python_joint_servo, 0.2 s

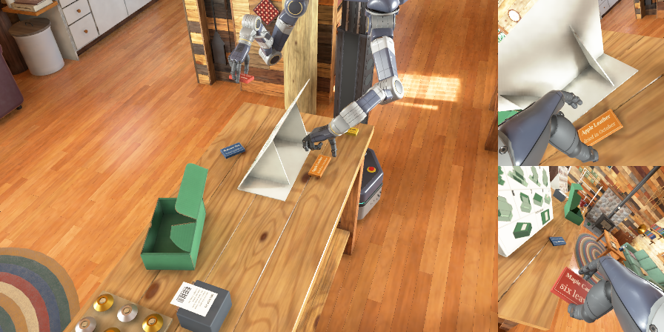R joints 61 30 -48 125 35 -95 2, 445 -250 172, 14 3 -99, 97 17 14, 57, tips 15 13 124, 22 91 128, 6 78 126, -10 43 56, -22 42 51. L joints 36 61 -41 49 73 -93 -78, 584 274 85, 0 -1 -100, -23 97 -1, 91, tips 15 6 124, 24 -100 125, 7 -100 125, -10 -40 66, -21 -39 60. Torso joints 564. Base. Camera 1672 991 1169, -52 -54 -66, -66 75 -9
right.servo_j([1.072, 0.532, -0.845, 2.186, 0.606, -1.662, 0.032])
right.gripper.move(0.057)
right.move_thumb(0.015, 0.013, 0.124)
right.move_index(0.022, 0.091, 0.128)
right.move_middle(0.006, 0.078, 0.126)
right.move_ring(-0.010, 0.043, 0.056)
right.move_little(-0.022, 0.042, 0.051)
left.servo_j([0.635, 1.057, -0.723, 0.857, 1.276, -1.624, -1.360])
left.gripper.move(0.091)
left.move_thumb(0.015, 0.006, 0.124)
left.move_index(0.024, -0.100, 0.125)
left.move_middle(0.007, -0.100, 0.125)
left.move_ring(-0.010, -0.040, 0.066)
left.move_little(-0.021, -0.039, 0.060)
torso.move(0.564)
base.move(0.000, 0.000, 0.000)

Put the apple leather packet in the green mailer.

right.servo_j([1.070, 0.534, -0.845, 2.185, 0.606, -1.662, 0.034])
right.gripper.move(0.042)
right.move_thumb(0.015, 0.024, 0.123)
right.move_index(0.022, 0.091, 0.129)
right.move_middle(0.006, 0.067, 0.123)
right.move_ring(-0.011, 0.042, 0.056)
right.move_little(-0.021, 0.041, 0.051)
left.servo_j([0.640, 1.050, -0.740, 0.851, 1.282, -1.608, -1.369])
left.gripper.move(0.089)
left.move_thumb(0.015, 0.004, 0.124)
left.move_index(0.024, -0.097, 0.125)
left.move_middle(0.007, -0.098, 0.125)
left.move_little(-0.021, -0.039, 0.059)
